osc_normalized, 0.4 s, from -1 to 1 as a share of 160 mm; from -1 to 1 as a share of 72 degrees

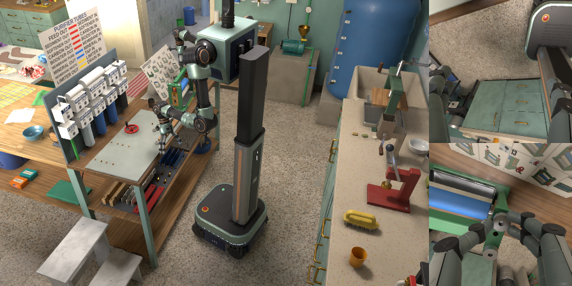R 647 -316 233, 0 0 -100, 64 -77 0, 17, tips 0 -18 146, 12 16 147, -12 17 147. L 223 312 77, -36 17 -92, -5 -99 -16, 126, tips 0 75 145, 12 -74 147, -12 -74 147. Base. Camera -841 1397 1293, 45 -64 -62, -82 -57 -1

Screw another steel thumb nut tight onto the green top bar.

[0.013, 0.000, -0.002, 0.004, -0.005, -0.678, 0.76, 0.000, 0.005, -0.007, 0.000, 0.000, 0.000, 0.000, -0.005, -0.007, 0.000, 0.000, 0.000, 0.000, 0.000, 0.000, -1.00, 0.000, 0.000, 0.000, 0.000, 0.000, 0.000, 0.000, 0.000, 0.000, 0.000, 0.000, 0.000]
